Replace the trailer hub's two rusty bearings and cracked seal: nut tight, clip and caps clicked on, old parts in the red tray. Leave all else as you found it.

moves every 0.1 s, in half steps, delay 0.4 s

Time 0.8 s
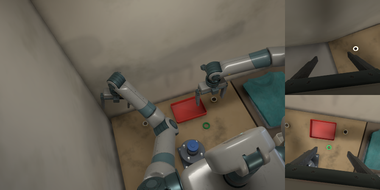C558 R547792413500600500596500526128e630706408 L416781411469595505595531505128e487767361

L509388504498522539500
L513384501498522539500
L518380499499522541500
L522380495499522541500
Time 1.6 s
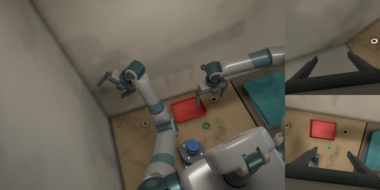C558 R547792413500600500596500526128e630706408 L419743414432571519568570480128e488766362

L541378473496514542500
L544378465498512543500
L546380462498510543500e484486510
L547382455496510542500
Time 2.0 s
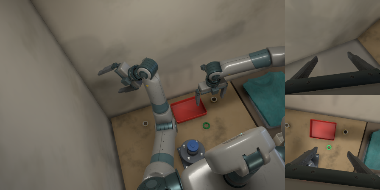C558 R547792413500600500596500526128e630706408 L425722412419553526547584473128e487764363

L547384451495508544500
L547386445495504544500
L551386437495500544500
L550386428495498544500e485472518
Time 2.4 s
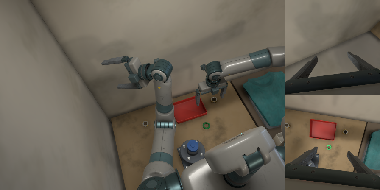C558 R547792413500600500596500526128e630706408 L433701406410531531521592468128e485762365

L549388421495496544500e483470519
L545392415495492544500e478468519
L542394409496486542500e480464519
L538396403497482540500e479460521
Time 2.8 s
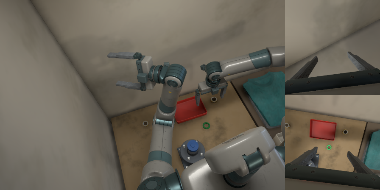C558 R547792413500600500596500526128e630706408 L442681396406508532496594465128e484757368

L534398397498476539500e479456521
L530402391497472536500e477452522
L525406388498468534500e473450521
L518412387498464528500e470446522
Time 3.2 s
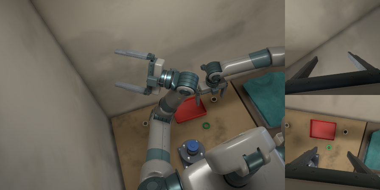C558 R547792413500600500596500526128e630706408 L450663381405484527474589461128e481750372

L512416387498460523500e469442521
L507418389498458519500e467436520
L503422392500456515500e464434516
L498426394500456509500e462428516
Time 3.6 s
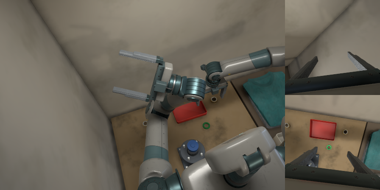C558 R547792413500600500596500526128e630706408 L455647363407465511464581454128e478741376

L494428394502454505500e457428513
R499498497 L488428396503454499500e455422512
L483430398502454496500e453418507
L478432400502456492500e450414504
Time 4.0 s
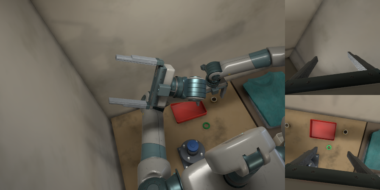C558 R547792413500600500596500526128e630706408 L456633345411457488470578445128e473729380

L472434402503458488500e447414500
Re497504501 L464434400505458485500e445408495
L458434399505460480500e443406489
L462448419504470482500e452426489
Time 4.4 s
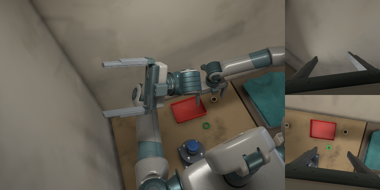C558 R547792413500600500596500526128e630706408 L454621327416458464487578439128e466713381

L477470450
hold
hold
hold
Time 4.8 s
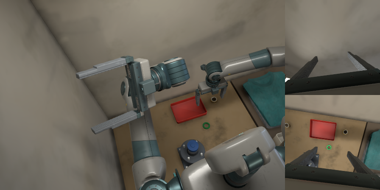C558 R547792413500600500596500526128e630706408 L448610311423469444510580441128e458696380

hold
hold
hold
L497498492500498500500
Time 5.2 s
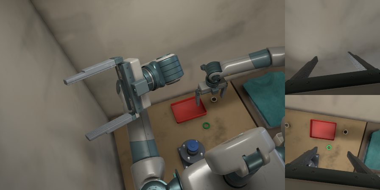C558 R547792413500600500596500526128e630706408 L447609309424470442513580441128e457694380

L497498492
hold
hold
L498500495
hold
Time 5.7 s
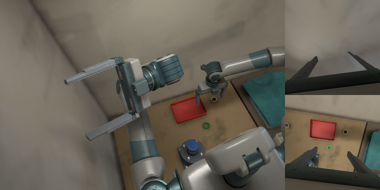C558 R547792413500600500596500526128e630706408 L447609309424470442513580441128e456694380

hold
B500498508
B500495525
B500492543
B499490554
B499490556
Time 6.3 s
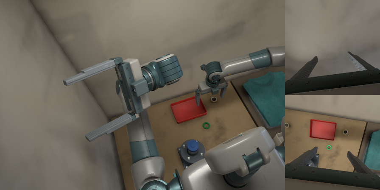C558 R547792413500600500596500526128e630706409 L447609309425470442513580441128e456694379

B500491550
B500493535
B500497516
hold
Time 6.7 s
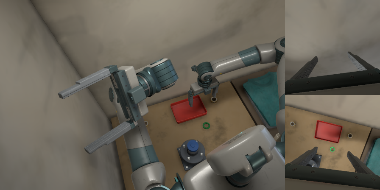C558 R533792413500600500592500539128e613706421 L446609297433470432521580444128e445694366

hold
hold
hold
R499486482500502500460
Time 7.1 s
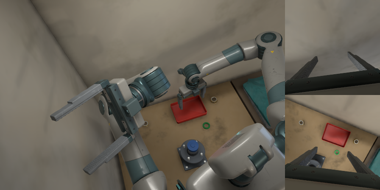C558 R523792412500600500589500546128e605706426 L447609289439470427525580446128e441694360

R497474460500504500460
R494468425500508500460
R491472396500510500489
R490482373500512500500
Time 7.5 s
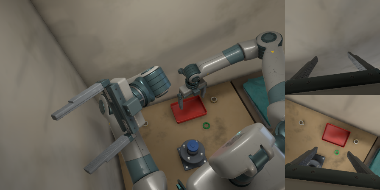C558 R523792412500600500589500546128e605706426 L447609289439470427525580446128e441694361

R489492364500514500500
R489500362500514500500e419510502
R489504362498514499500
R489510364498514499500
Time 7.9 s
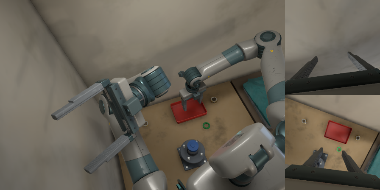C558 R522787399500600500591500542081e600705426 L447609289439470427525580446128e441694360

R491518368498514499500
R492524381500512500500
R493526400500510500500
R496528429
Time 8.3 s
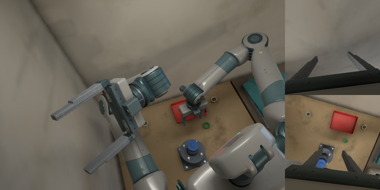C558 R520787376500600500594500534081e584707426 L447609289439470427525580446128e441694360

R498526456498504499500
R500520477
R502510491499502502500
hold
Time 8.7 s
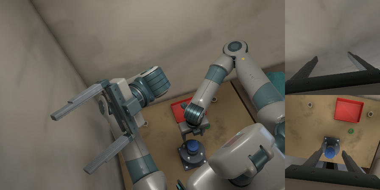C558 R519791357500600501596500527081e567715423 L447609289439470427525580446128e441694361

hold
hold
hold
hold
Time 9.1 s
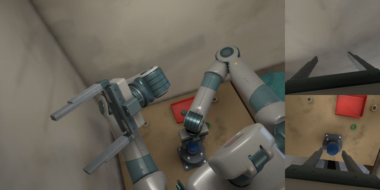C558 R518794353500600500597500526081e565718422 L447609289439470427525580446128e441694361

R500498497
R501496496
hold
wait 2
R501512498
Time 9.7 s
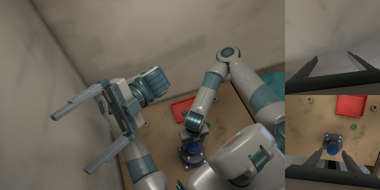C558 R518794353500600500597500526081e565718422 L447609289439470427525580446128e441694360

R501528498e502516497
R502542497
R500544497
R501538496
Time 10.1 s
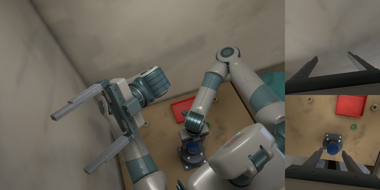C558 R518795352500600500597500526081e565718422 L447609289439470427525580446128e441694360

R501530498
R501518498
hold
hold
